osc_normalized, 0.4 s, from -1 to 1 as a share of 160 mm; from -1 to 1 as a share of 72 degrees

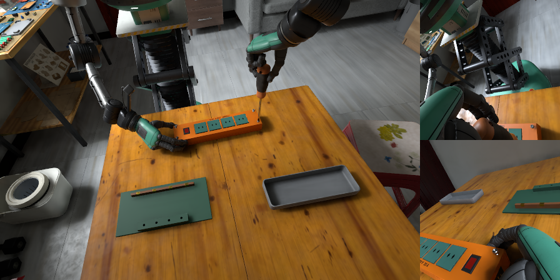R 468 48 704, -20 81 -55, 97 24 0, 68, tips 15 6 124, 23 90 125, 7 88 125, -10 43 56, -22 42 51. L 479 318 895, -2 -5 -100, 84 54 -4, 24, tips 14 -27 124, 23 -65 125, 6 -67 126, -10 -43 56, -21 -38 54. Base. Camera 961 143 1237, -64 0 -77, 13 99 -10

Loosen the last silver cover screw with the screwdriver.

[0.000, 0.000, 0.000, 0.000, 0.000, 0.000, -0.10, 0.000, 0.000, 0.000, 0.000, 0.000, 0.000, 0.000, 0.000, 0.000, 0.000, 0.000, 0.000, 0.000, 0.000, 0.000, -0.015, -0.021, 0.000, 0.008, 0.001, 0.613, 0.80, 0.000, 0.000, 0.000, 0.000, 0.000, 0.000, 0.000, 0.000, 0.000, 0.000, 0.000, 0.000, 0.000, 0.000, 0.000, 0.000, 0.000, 0.000]
